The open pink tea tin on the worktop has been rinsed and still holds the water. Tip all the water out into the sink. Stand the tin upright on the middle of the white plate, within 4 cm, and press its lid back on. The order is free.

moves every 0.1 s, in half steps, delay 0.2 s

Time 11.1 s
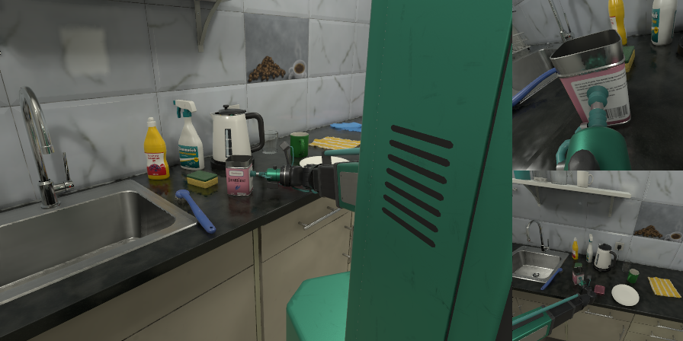C519 R493585488402500521521500598000e544578454

R488460494
R478444490
R460430483
R442428475500498500500
R425438467500494502500
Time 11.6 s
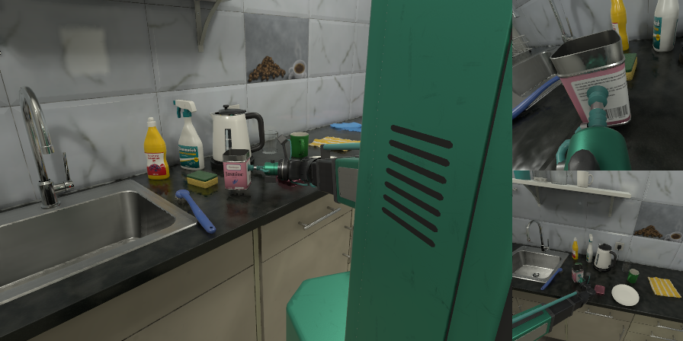C519 R490576487402500521521500598000e540569452

R411454460500492502500
R401470458500490502500
R399480456502488500500
R395488454502488500500
R397494454500488500500
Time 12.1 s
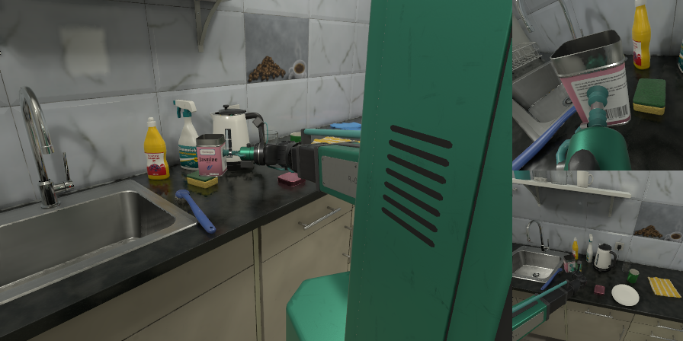C519 R468564478401500515515500599000e522560447

R397500456500488500500
R397504456500488500500
R397510456500488502500
R397514456500488502500
R399518456500488500500
